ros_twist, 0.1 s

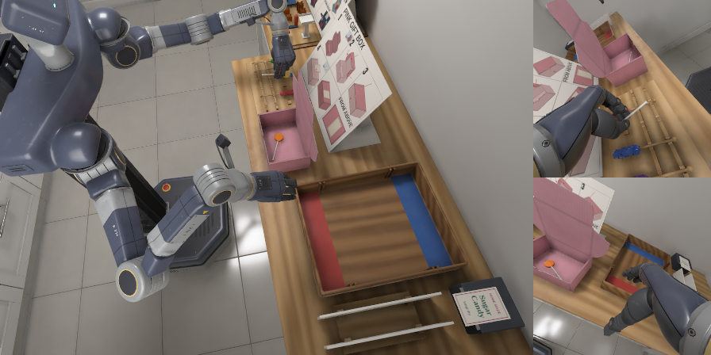R 496 -281 1053, -2 26 -97, 100 8 0, 96, tips 15 -12 123, 21 106 124, 4 106 125, -13 107 122, -28 104 102. L 579 250 933, -14 -3 -99, -19 98 0, 0, tips 15 -38 124, 24 -52 125, 7 -52 125, -10 -42 56, -22 -42 51. Base. Camera 493 -647 1798, 0 47 -88, 99 -10 -5

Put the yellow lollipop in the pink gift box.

right_twist: {linear: {x: 0.004, y: 0.000, z: -0.002}, angular: {x: 0.00, y: 0.00, z: 0.00}}
right_gripper: {position: 0.096}
right_thumb: {thumb_x: 0.000, thumb_y: 0.000, thumb_z: 0.000}
right_index: {index_x: 0.000, index_y: 0.000, index_z: 0.000}
right_middle: {middle_x: 0.000, middle_y: 0.000, middle_z: 0.000}
right_ring: {ring_x: 0.000, ring_y: 0.000, ring_z: 0.000}
right_little: {little_x: 0.000, little_y: 0.000, little_z: 0.000}
left_twist: {linear: {x: -0.086, y: -0.081, z: 0.056}, angular: {x: 0.09, y: -0.09, z: 0.52}}
left_gripper: {position: 0.000}
left_thumb: {thumb_x: 0.000, thumb_y: 0.000, thumb_z: 0.000}
left_index: {index_x: 0.000, index_y: 0.000, index_z: 0.000}
left_middle: {middle_x: 0.000, middle_y: 0.000, middle_z: 0.000}
left_ring: {ring_x: 0.000, ring_y: 0.000, ring_z: 0.000}
left_little: {little_x: 0.000, little_y: 0.000, little_z: 0.000}
cmd_vel: {linear: {x: 0.000, y: 0.000}, angular: {z: 0.00}}
